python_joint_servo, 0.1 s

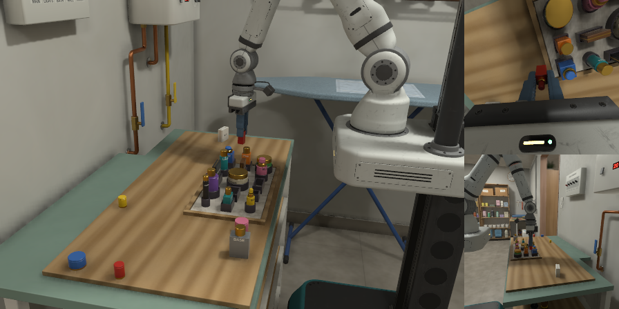R joints 12 31 129 -1 20 2, 450 -81 123, 0 0 -100, 22 98 0, 18. Torso joints 527. Base. Camera 237 1168 544, 18 -91 -37, -98 -20 2
arm.servo_j([0.202, 0.537, 2.260, -0.009, 0.345, 0.027])
arm.gripper.move(0.018)
torso.move(0.527)
base.move(0.000, 0.000, 0.000)

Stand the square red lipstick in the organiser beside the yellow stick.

arm.servo_j([0.098, 0.435, 2.317, -0.007, 0.390, 0.094])
arm.gripper.move(0.016)
